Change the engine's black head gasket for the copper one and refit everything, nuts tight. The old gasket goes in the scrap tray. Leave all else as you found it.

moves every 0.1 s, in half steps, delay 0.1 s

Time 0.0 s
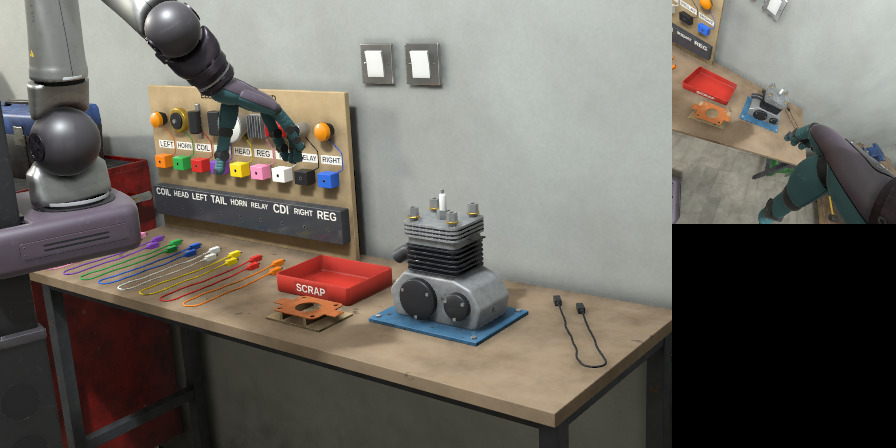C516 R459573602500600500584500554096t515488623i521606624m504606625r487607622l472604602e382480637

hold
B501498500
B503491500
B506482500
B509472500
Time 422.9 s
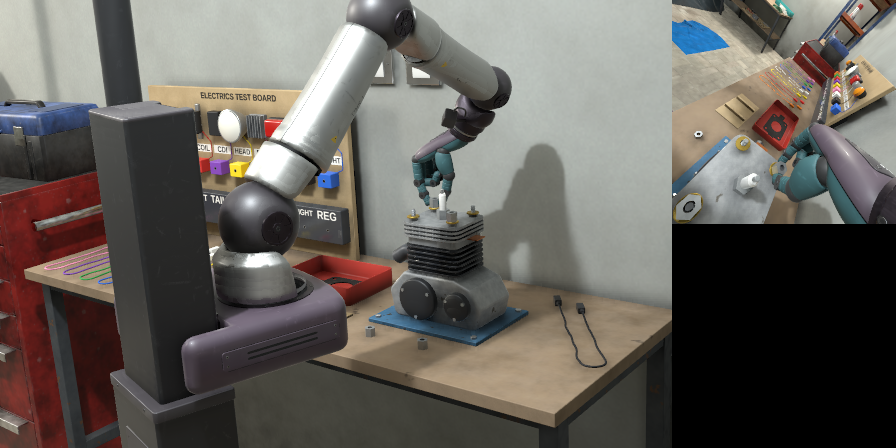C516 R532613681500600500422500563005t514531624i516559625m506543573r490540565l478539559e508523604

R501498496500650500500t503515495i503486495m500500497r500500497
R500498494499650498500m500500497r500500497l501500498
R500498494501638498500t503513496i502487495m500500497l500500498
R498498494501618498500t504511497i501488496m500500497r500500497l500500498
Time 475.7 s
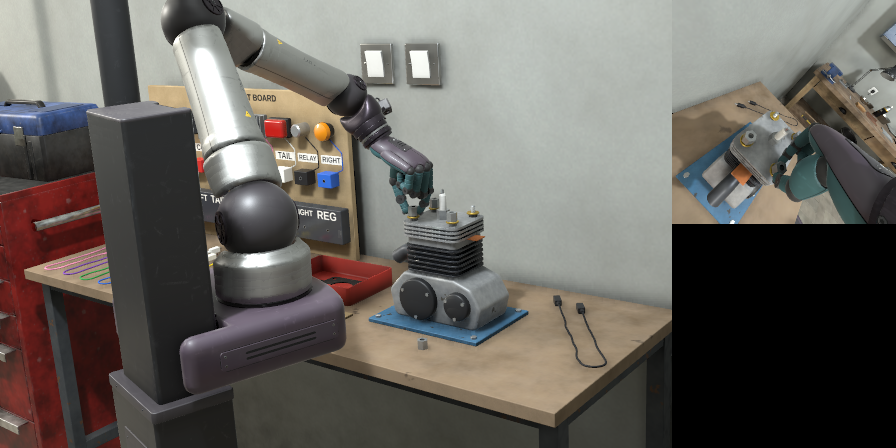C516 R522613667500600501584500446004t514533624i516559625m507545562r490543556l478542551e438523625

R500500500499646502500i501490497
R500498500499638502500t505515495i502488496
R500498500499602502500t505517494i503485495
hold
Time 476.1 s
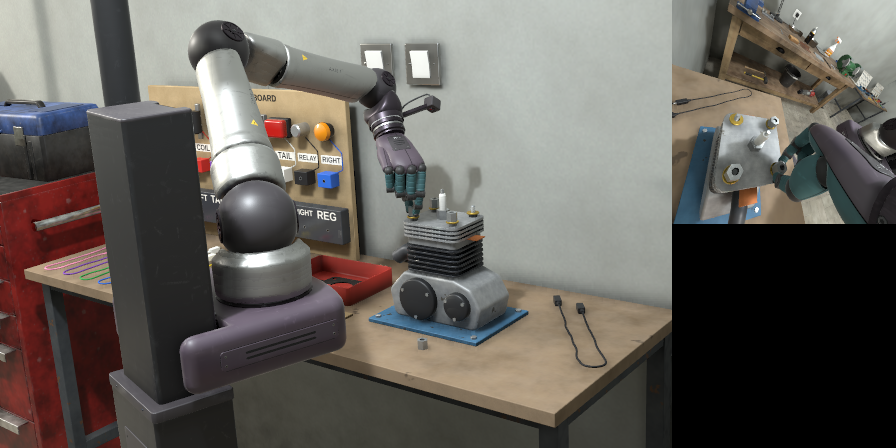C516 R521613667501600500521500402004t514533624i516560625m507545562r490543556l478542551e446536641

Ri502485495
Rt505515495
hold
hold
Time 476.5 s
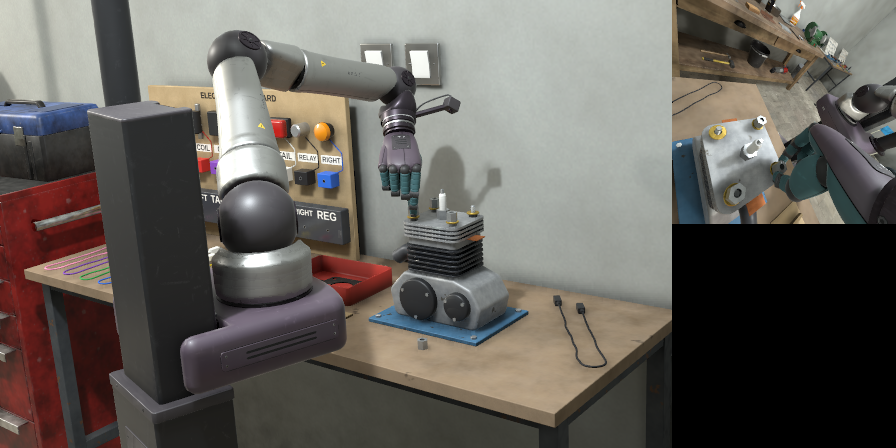C516 R521613668501600500496500400004t515534624i515560625m507545562r490543556l478542551e451539644

Rt502508498i501492498
R501498498501496502500t499500500i500499500
R501498498501486502500t500498500i500502500
R501498496500470500500t501496500i500504500
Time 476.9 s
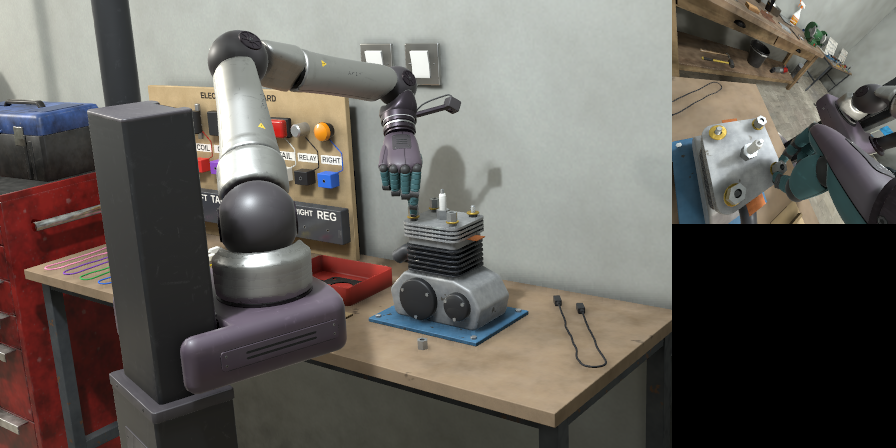C516 R522613668500600500497500400006t514533624i515562626m507545562r490543556l478542551e451539644

R499500496500432500500t501494500i500506500m500500502r500499502l500499501
R499498496500394500500m500497504r500498506l500499504
R497498497500366500500m499500507r500499505l500499503
R499498496500352500500m499500506r500499503l501499505
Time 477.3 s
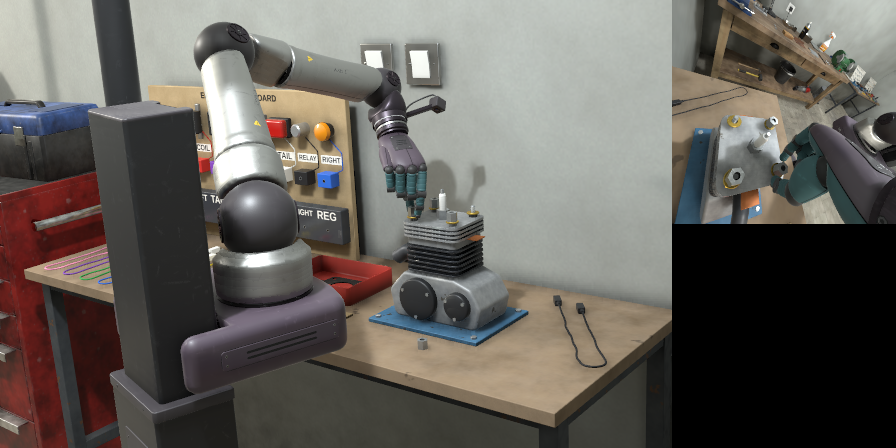C516 R522613667500600500534500406014t515527624i515567626m507543565r490541560l478540554e446535640

R499498498500348500500m500500506r500500502l501499504
R499500498500346500500m500500505r500500502l501499504
R498500499500344500500m500499503r500500502
R498500499500348500500m500500502r500500502
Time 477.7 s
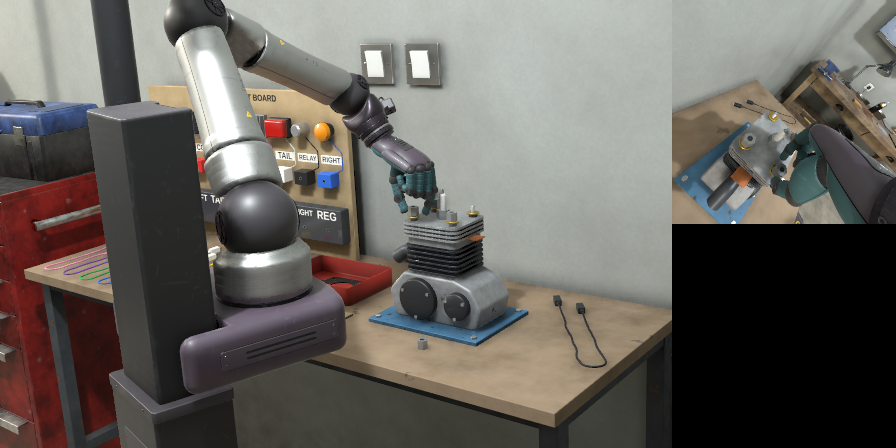C516 R522613667499600500592501460015t515526624i515568626m506543573r490541563l479539558e439521624

R496500499499360498500r500500502l500500501
R496500499502376499500r500500502
R496500499502390499500
R498498499502410499500
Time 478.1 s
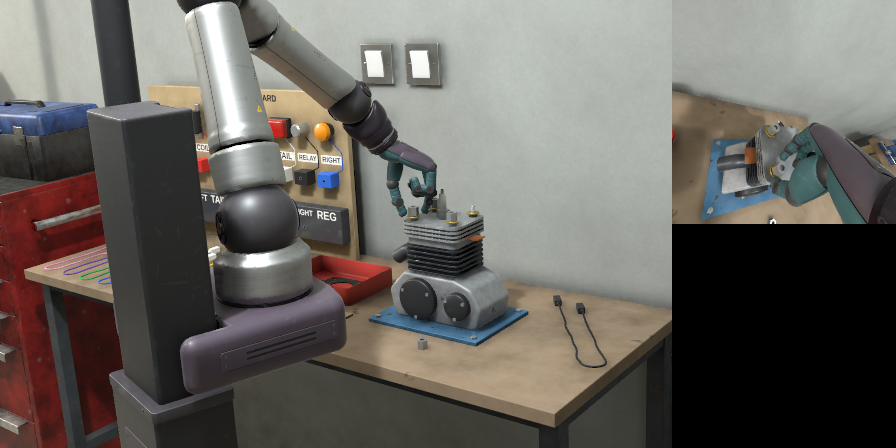C516 R522613667499600499594501534015t515526624i515568626m506543574r490541565l479539559e448509605

R499496498502426499500r500500501
R501496498502438499500e560486455
R501496498502444499500
R501496496502446499500
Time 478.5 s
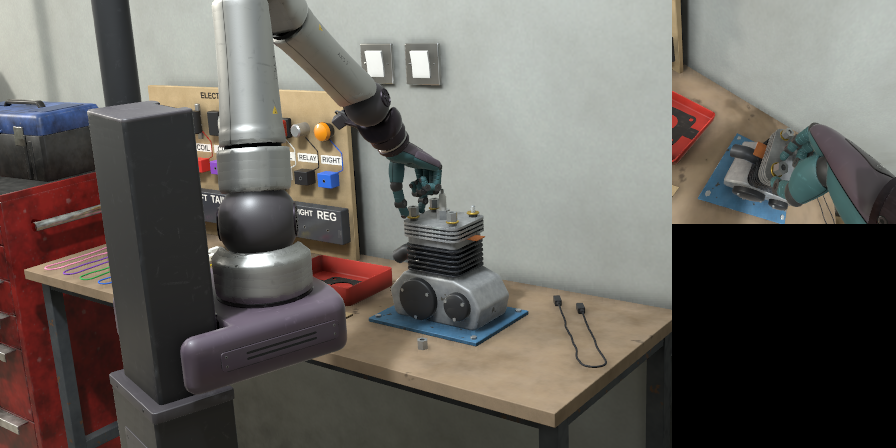C516 R522613668499600499572501569015t515526624i515568626m506543574r490540566l479539560e461505594

R501498496502444499500e555496467
R501496496502442499500
R501496498502440499500
R500496500502438499500
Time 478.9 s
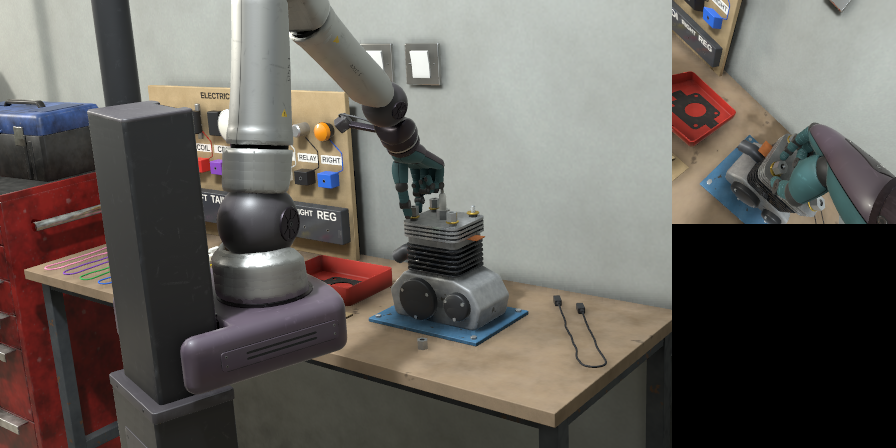C516 R522613667500600499548501588015t515526624i515568626m506543574r490540566l479539560e470504589

R500496500502436499500
R500496500502422499500
R499498498502396499500
R500498500502370499500
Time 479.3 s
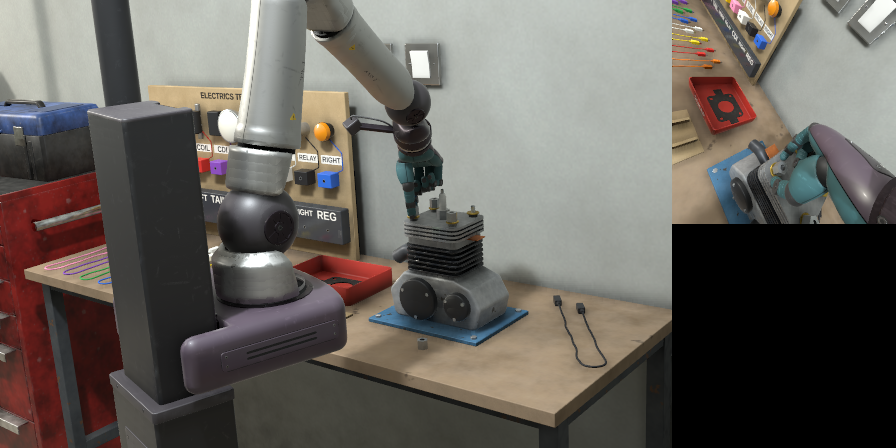C516 R522613668500600499513501599015t515526624i515568626m506543574r490540566l479539560e478505587

R501498498502354501500
R501498498501348502500
R500500494501348502500
R500500494500372500500t500504500i500494499
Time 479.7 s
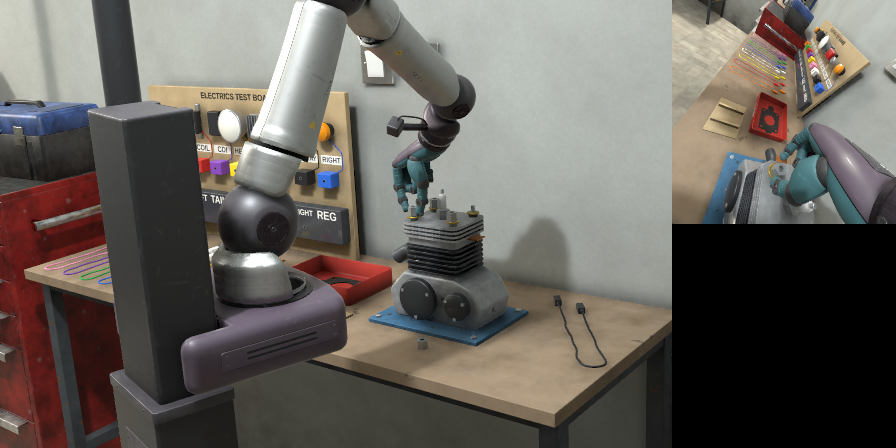C516 R522612668500600500439500580015t515526624i515568626m506543574r490540566l479539560e494510590

R500500494500418500500
R501500496498466501500t500504500i500494500
R499500496498506501500t500504500i500496500
R499500496498544501500e472480487
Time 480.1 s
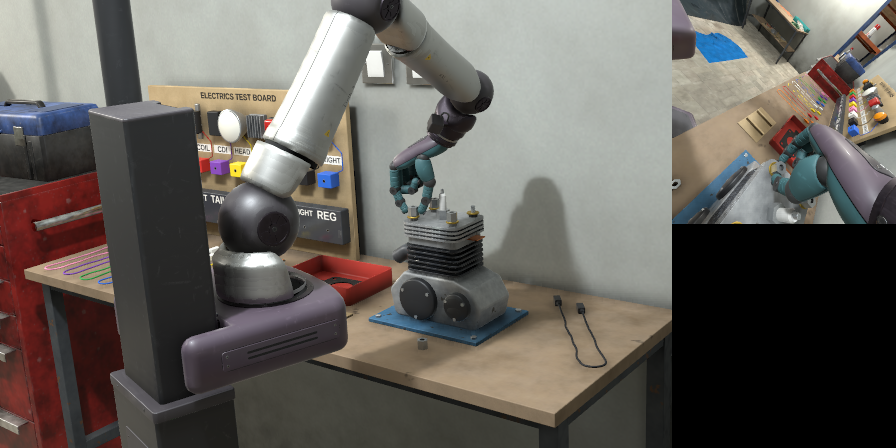C516 R522613668500600500411500546008t515530624i515562625m506543574r490540566l479539560e504517596

R499500496500588500500t500499500
R499500496500622500500t500506498i501492498m500500499r500500499l500500499
R501498496500644500500t501514495i502485495m500500497r500500497l500500497
R501498496500646500500t502519494i503482493l501500497
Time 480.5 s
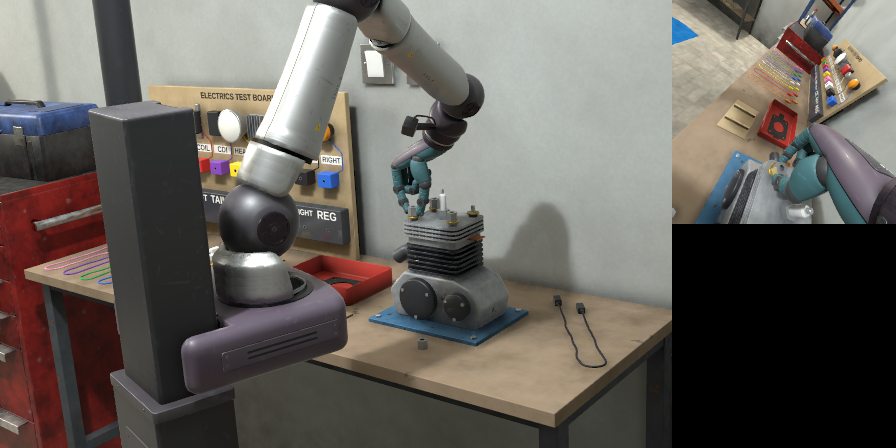C516 R521613668500600500440500580006t514531624i516559625m507543573r490540566l479539559e497513592

R501498496499638498500t503518494m500500497r500500497
R500498494499626498500t503519494i503482493m500500497r500500497l501501498
R500498494501604498500t504519494m500500497l501500498
R501498496501584498500m500500497r500500497l500500498
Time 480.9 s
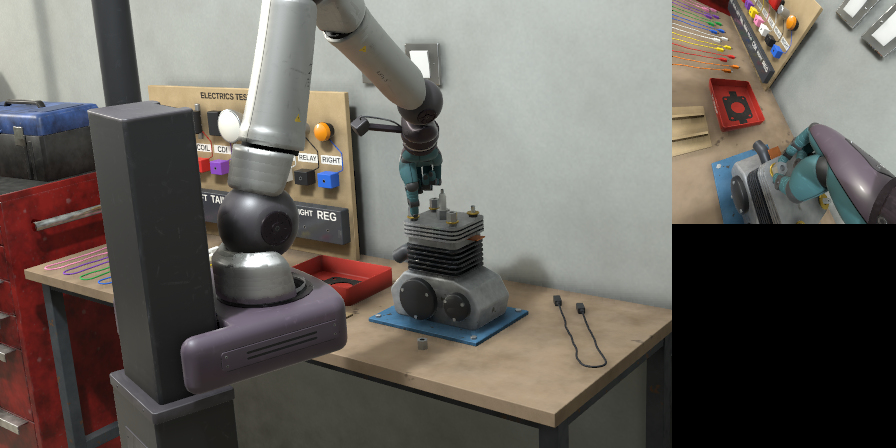C516 R522613668499600499511501599004t514532624i516559625m507544569r490540562l479540556e482506587

R499498496501568498500t504517494m500500497r500500497l500500498
R499498496499562498500
R497498497500558500500t502516495i503483494m500500497r500501497l500501498
R497498497502558499500t502515495i503484494m500500497l500501498
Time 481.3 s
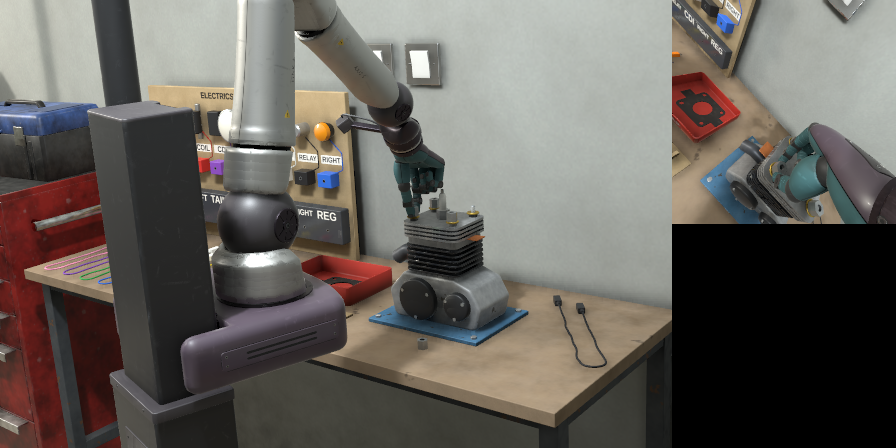C516 R522613668500600499548501588004t515533624i516559625m507544566r490540559l479540553e472504588

R497498497502558499500e442502532
R499498498499558498500t502514496i502485494m500501498r499501499l500501499
R499498498499558498500t502513496e446508537
R499498498499558498500i502485495r500501499
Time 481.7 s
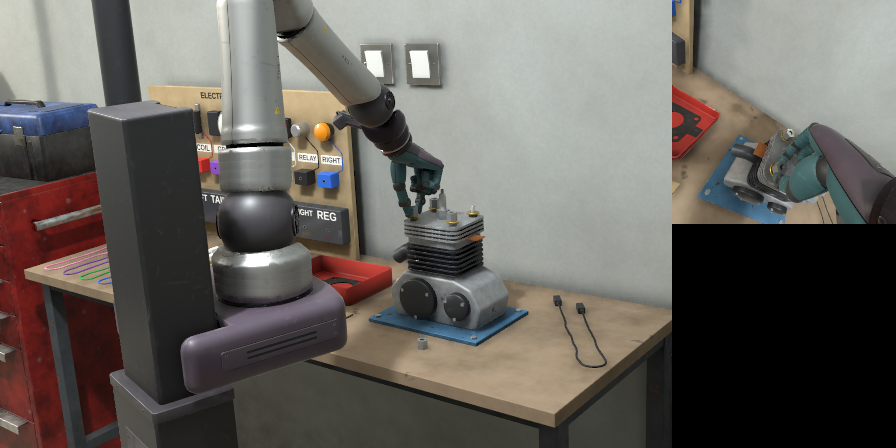C516 R522613667499600500573501568004t515533624i516560625m507544563r490542557l478541551e463504592

R499498496499568498500t503515495i503484494r500502499
R499498498499594498500t503516495i503483494
R499498498498622499500t503515495
R499498498499642498500
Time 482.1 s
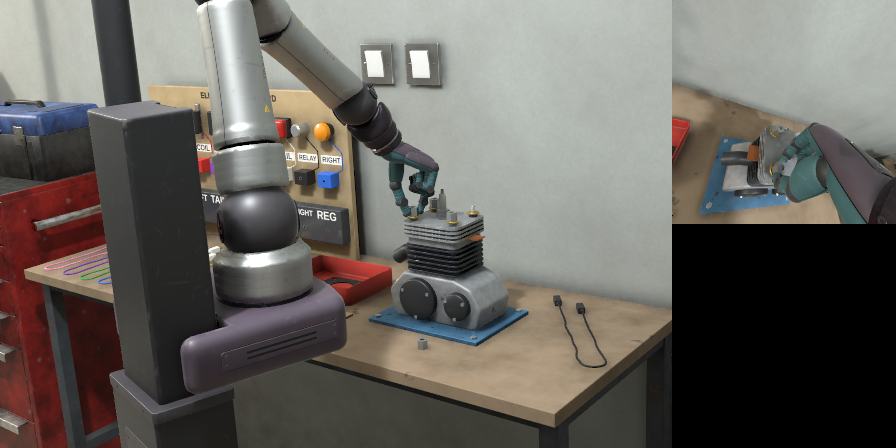C516 R522613667499600500594501534004t515533624i516559625m507545563r490543556l478541551e454506600

R498496499499652496500
R498498499499654498500
R498498499498654499500
R498498501498652501500i502485494
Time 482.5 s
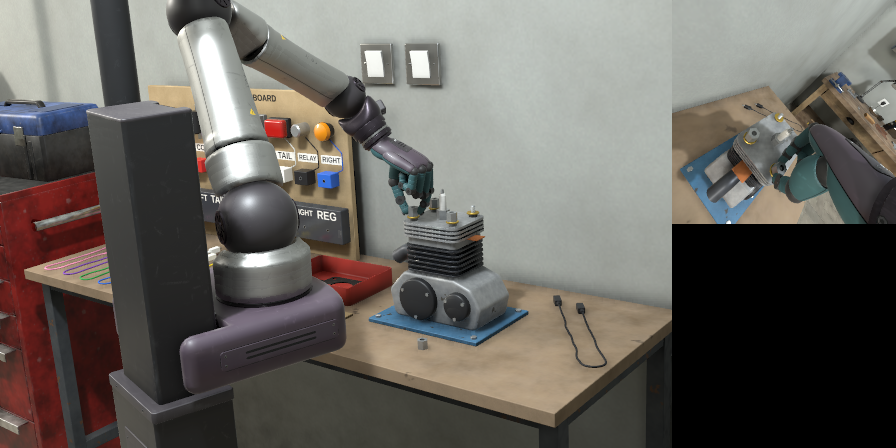C516 R522613667500600501589500455005t515532624i516559625m507545563r490543556l478541551e442517618

R498498501498652501500
R498498501501652502500
R498498501501636502500
R500498500499592502500
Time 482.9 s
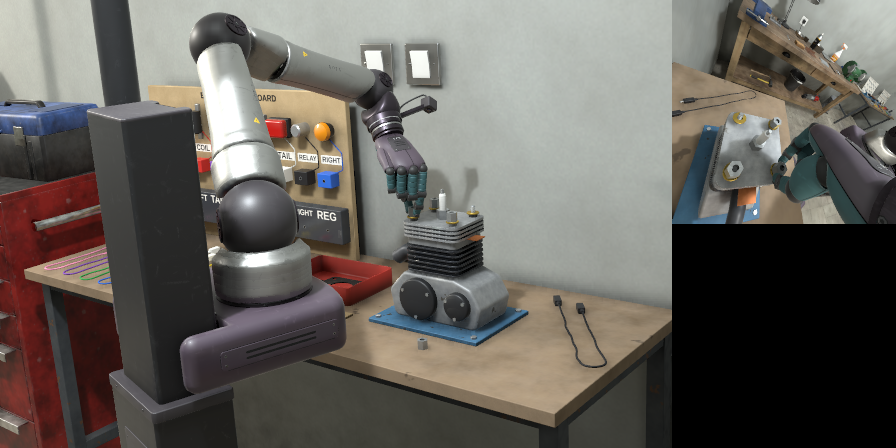C516 R522613667501600501526500404005t514532624i516559625m507545563r490543556l478541551e446531637

R500498500499548502500
hold
hold
hold
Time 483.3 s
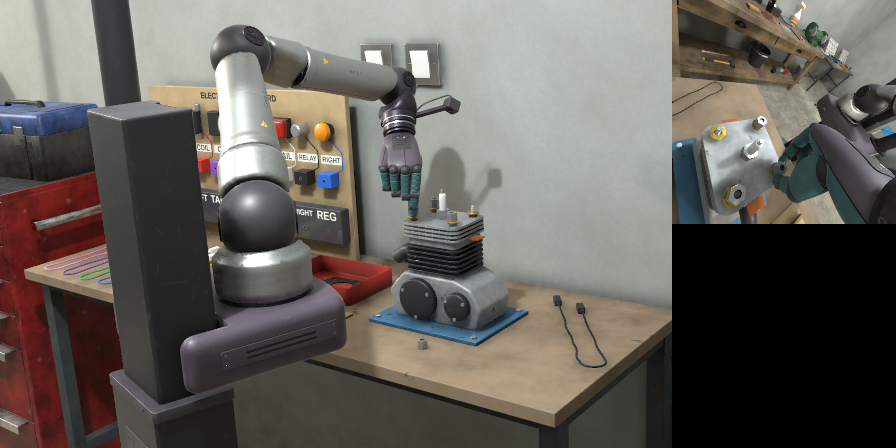C516 R521613667501600500496500400005t514533624i516560625m507545563r490543556l478541551e453537643

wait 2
Rt503512496i502486495
Rt501505499i501494498
R499498498501494502500t500499500i500501500
R499498498501482502500t500497500i500503500
R499498498500448500500t500495500i500504500
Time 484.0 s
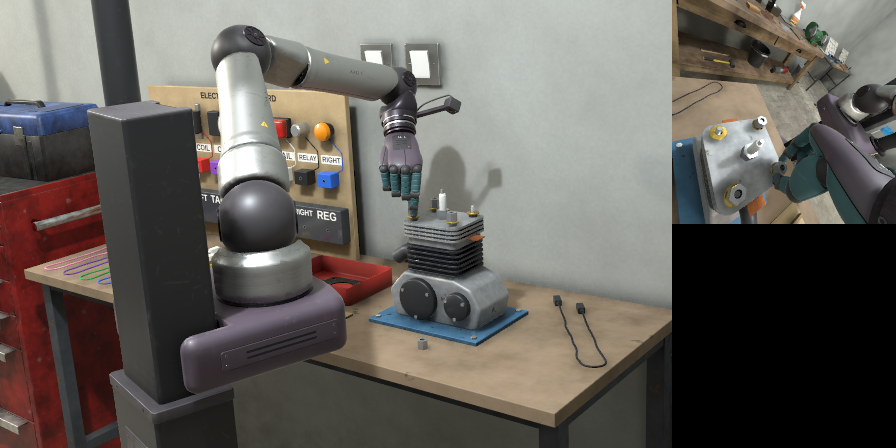C516 R522613667500600500497500400007t514532624i515562625m507545563r490543556l478541551e453537643

R499498498500412500500t501494500i500506500m500499504r500498503l500499502
R499498496500384500500t501496500r500499503l500498505
R499498496500370500500m500498507r500498506
R499498496500364500500m499500506
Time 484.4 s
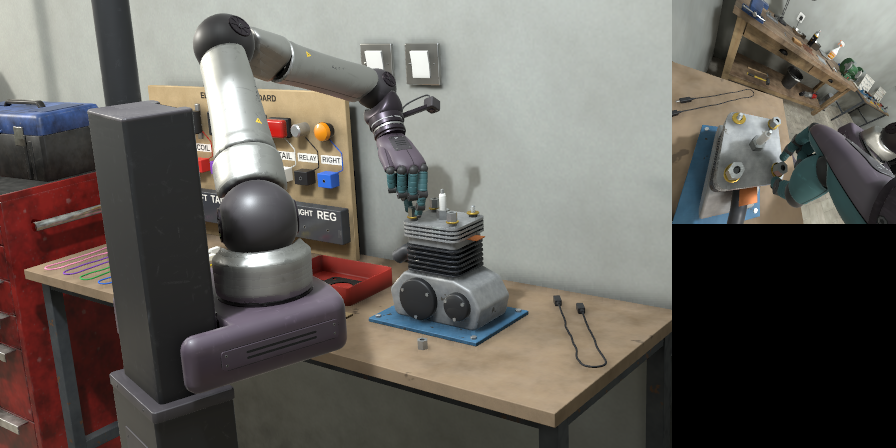C516 R522613667500600500541500409015t515526624i515567625m507544566r490542559l478540554e447532638

R499498498500362500500m499500506l501500502
R498498499500362500500m500501504r500500502l501500502
R498500499499362498500r500500502
R498500499499362498500r500500502l500500502
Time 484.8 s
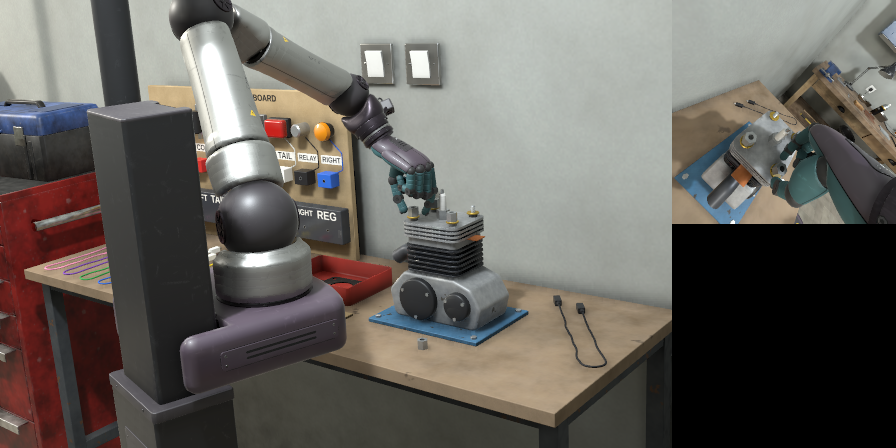C516 R522613667499600500592501461015t515526624i516568626m506543573r490541563l479539557e442519622

R498500499500366500500m500500501r500500502l500500502
R498500499500378500500
R498500499502394499500r500499501
R499498498502408499500r500499501
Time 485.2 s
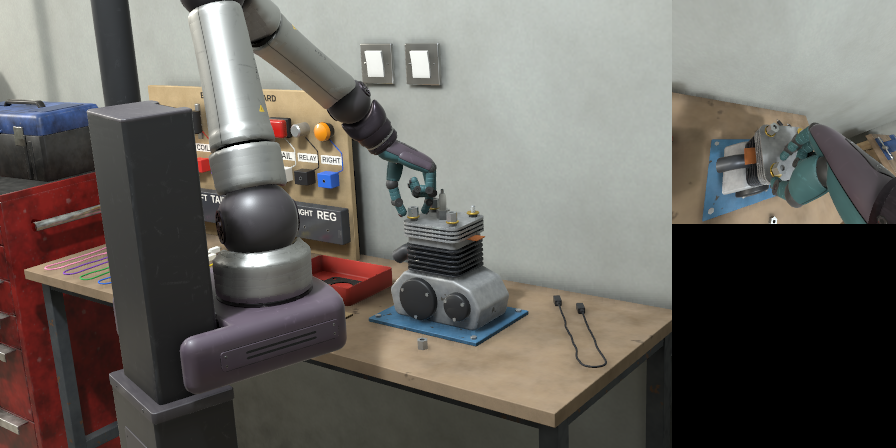C516 R522613667499600499595501531015t515526624i516568626m507543574r490541565l478539559e449509605

R499496498502434499500
hold
R499496498502484499500
R499498498t500502501i500496500
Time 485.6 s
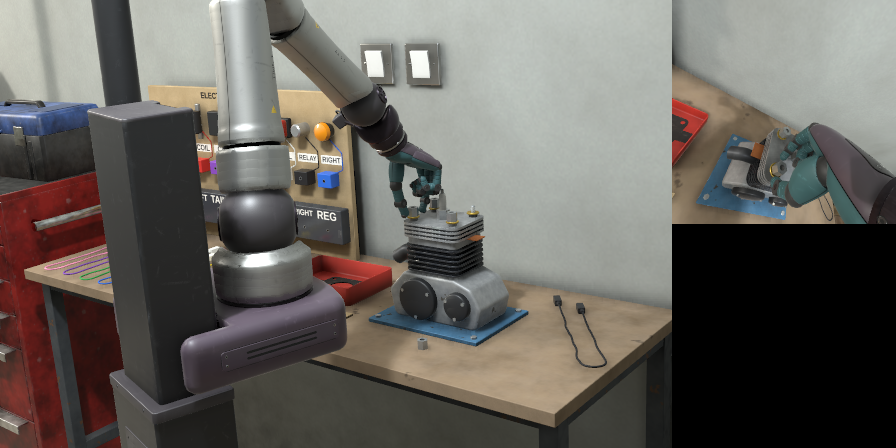C516 R522613668500600499579501562015t515526624i516568626m507543574r490540566l478539560e460505595

Rt500509501i500495500
R501498496t500506500i500495500
Rt500505500i500495500
Rt500503499i500498499
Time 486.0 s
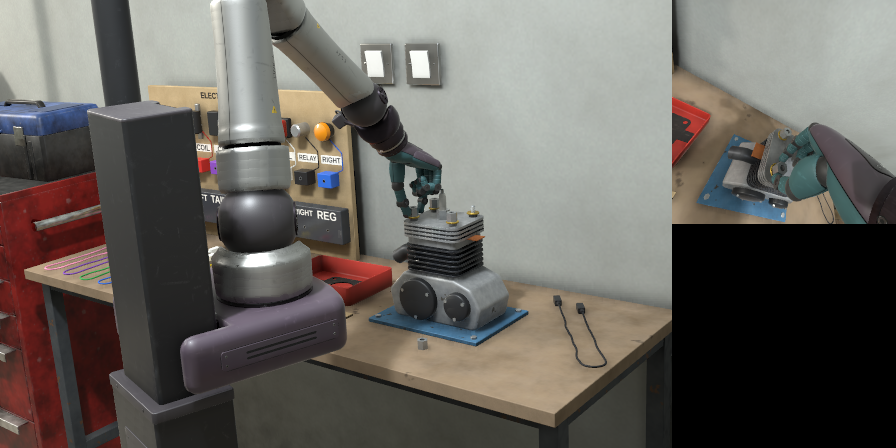C516 R522613668500600500578500563007t515531625i516563626m507543574r490540566l478539560e460505594

Rt501512497i501490497m500500498r500501499l501500499
Rt502522492i503481492m500500497r500500497l501500497
Rt503530486i505473487m500500497
R501498498500502500500m500500497r500500497
R499498498500520500500t503530487i505474488m500500497r500500497l500500498
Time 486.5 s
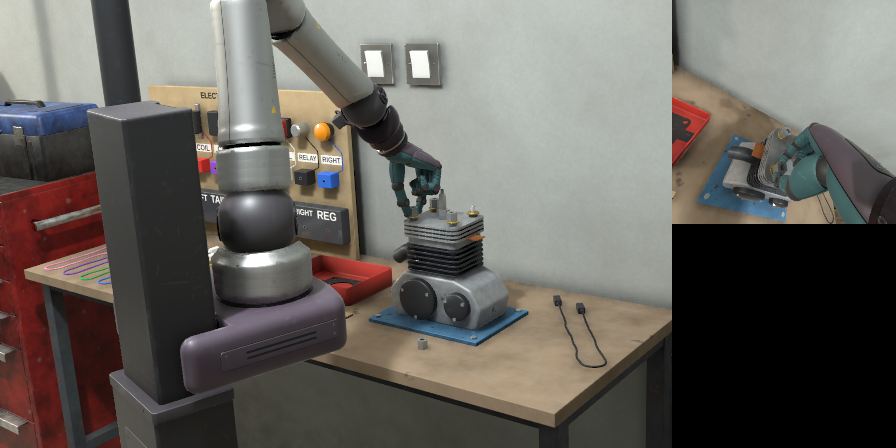C516 R522613667500600500578501563003t515534624i516560624m507544572r490540564l479539557e460505594

R499498498500546500500m500500497r500500497l501500498
R499498498500570500500m500500497r500500497l501501498
R501498498499592498500t504529487m500500497r500500497l500501498
R501498498499606498500
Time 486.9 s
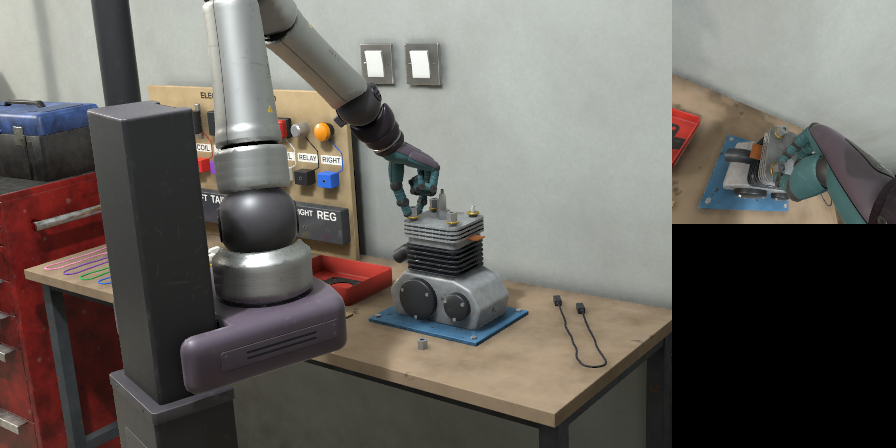C516 R522613668499600500588501547003t514534624i516560624m507544568r490540560l479540555e455506598

R501496496499616498500t505527488i504476489m500500497r500501498l500500498
R501496496501616498500
R499498496499590498500t506527489m500501497r500501498l500501498e456552578
hold
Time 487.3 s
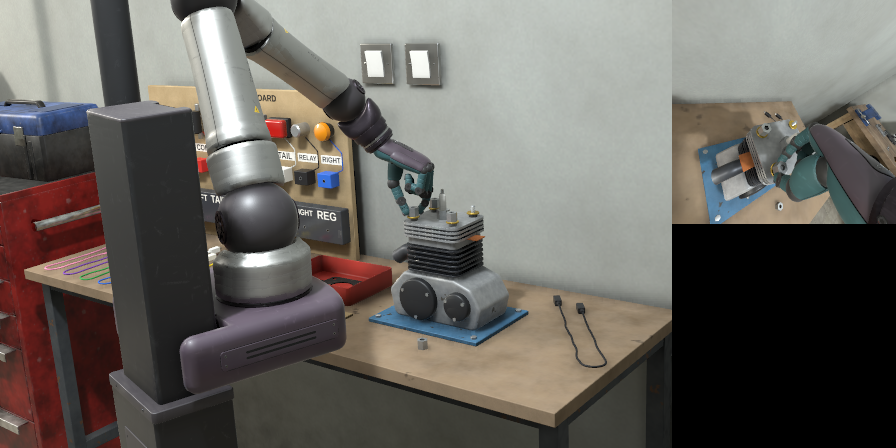C516 R522613667499600500599501490003t513534624i518559625m507544565r491541558l479540553e444513612

R499498498500522500500i502477490r499501499
Rt508526489i502478490
Rr499502499
Rt509525490i504479491
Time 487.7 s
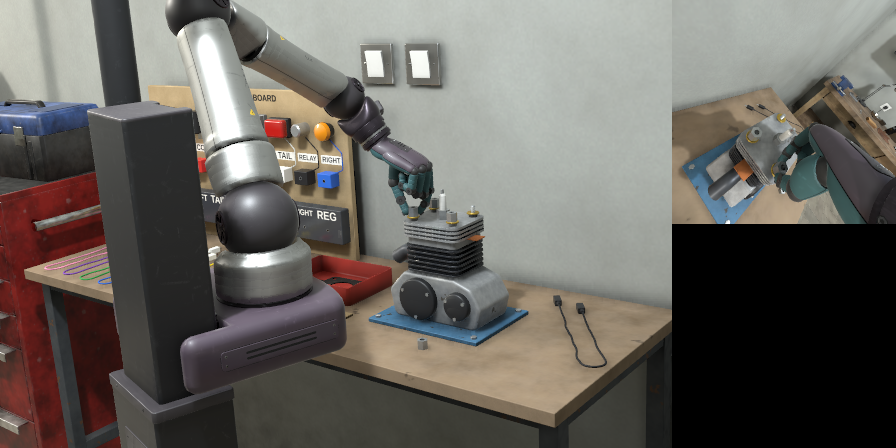C516 R522613668500600500594500467003t512534624i516559624m507545563r490541556l478541551e441517618

R499498496500510500500
R499498496500528500500
R499498498500538500500
R501498498500530500500
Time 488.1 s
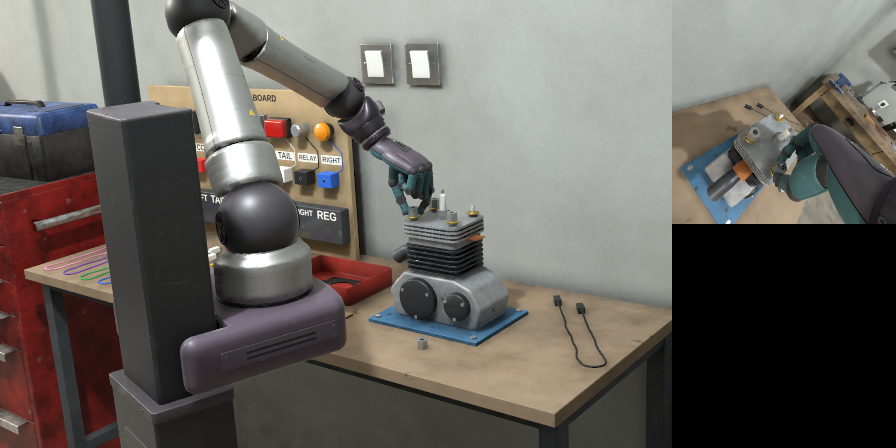C516 R522613667500600500593500463003t514534624i519559625m507545563r490543556l478541551e441518619

R501498498
hold
hold
Rt510525490
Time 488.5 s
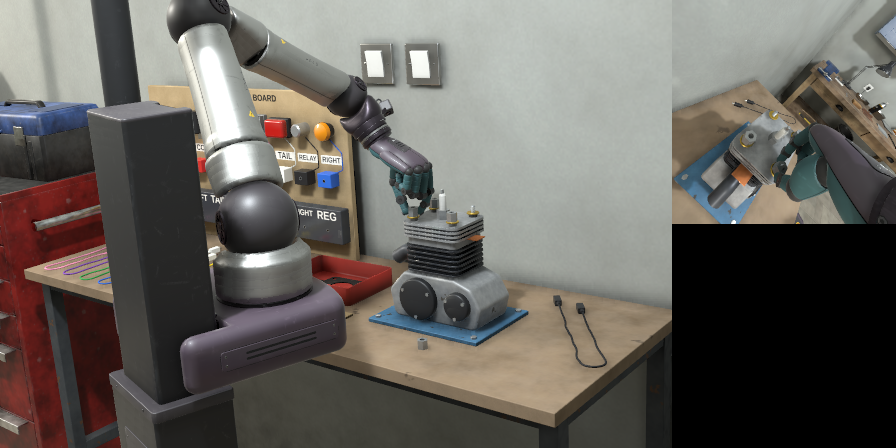C516 R522613667500600500587500451003t513534624i519559625m507545563r490543556l478541551e441520623

hold
R501498498500504500500
R501498498500520500500
R501498498500536500500t511525490
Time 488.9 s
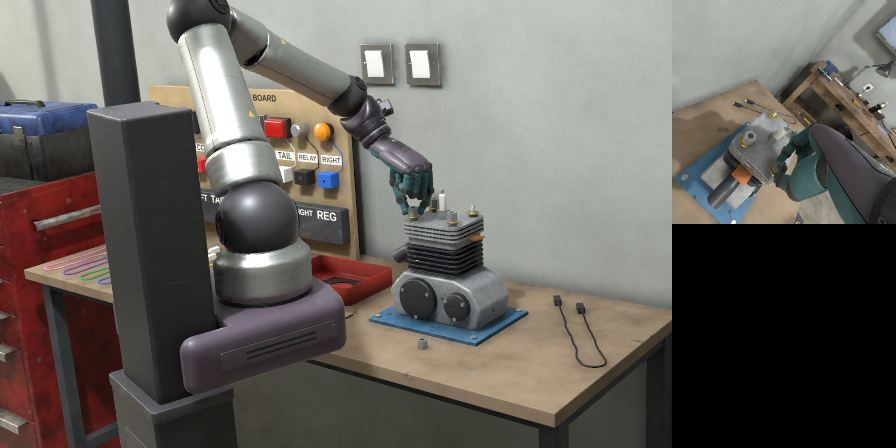C516 R522613667500600500587500451003t513534624i519559625m507545563r490543556l478541551e441520623

R499498498500536500500
hold
R501498498500512500500
hold
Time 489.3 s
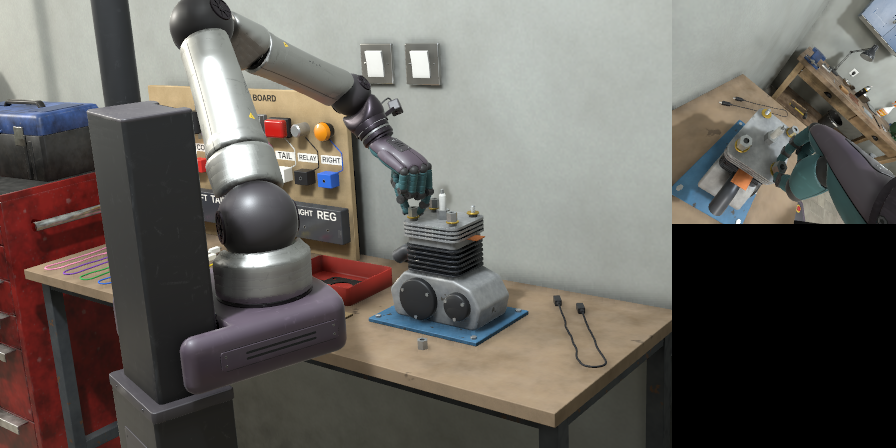C516 R521613667500600500578500437003t514534624i519559625m507545563r490543556l478541551e441523627

Rt512525490
hold
R501498498502510499500
R502498499502526499500
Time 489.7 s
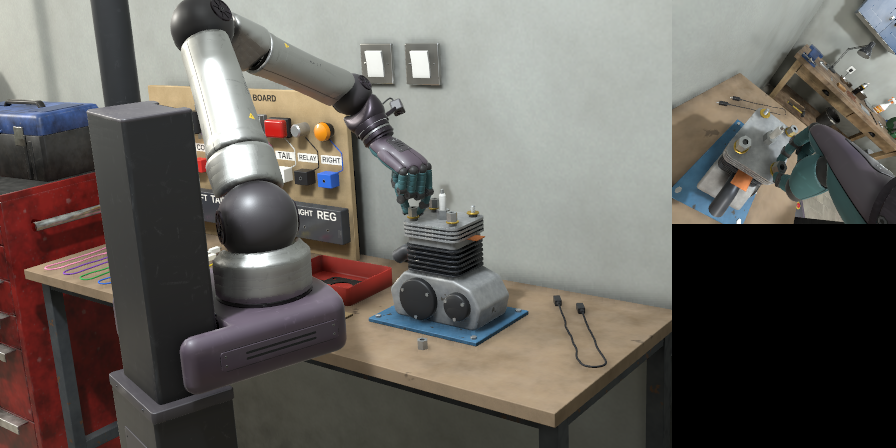C516 R521613667500600499577499436003t515534624i519559625m507545563r490543556l478541551e441524627

R502498499502534499500
R502498499500528500500t512526489
hold
hold
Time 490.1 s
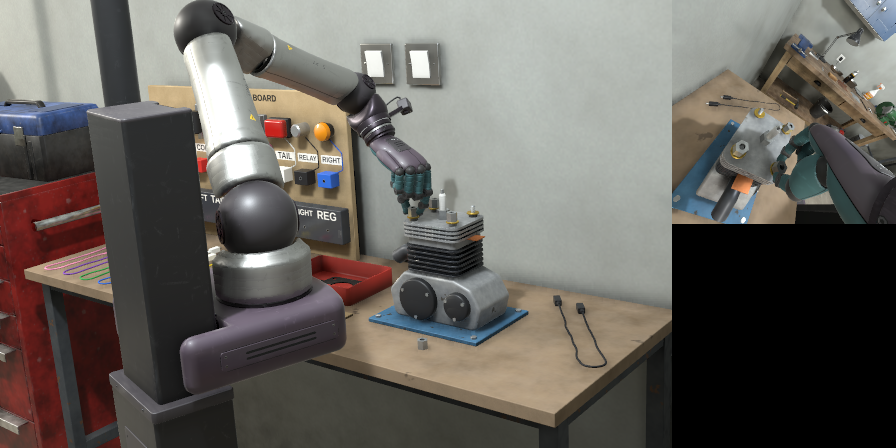C516 R521613667500600500567500426003t515534624i519559625m507545563r490543556l478541551e442526630

hold
hold
R501498498500524500500
R501498498500544500500
